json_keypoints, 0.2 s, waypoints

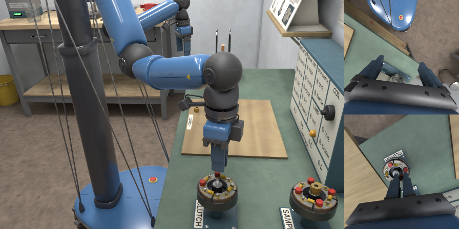R 440 -553 155, 0 1 -100, 25 97 0, 13. L 259 284 154, 0 0 -100, -44 90 0, 94. Base. Camera 438 -1113 593, -15 86 -48, 99 15 -5
{"right": {"points": [440.0, -553.2, 274.6, 435.6, -568.3, 154.5, 443.7, -536.8, 154.7]}, "left": {"points": [258.6, 283.7, 274.1, 233.4, 335.1, 154.2, 283.8, 232.8, 154.0]}, "base": [0.0, 0.0, 0.000]}

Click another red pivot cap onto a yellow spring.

{"right": {"points": [438.4, -586.7, 272.9, 434.6, -600.0, 153.0, 441.4, -573.8, 152.9]}, "left": {"points": [258.4, 284.3, 273.9, 234.1, 335.5, 153.8, 283.3, 232.6, 154.1]}, "base": [-0.1, -0.3, 0.000]}
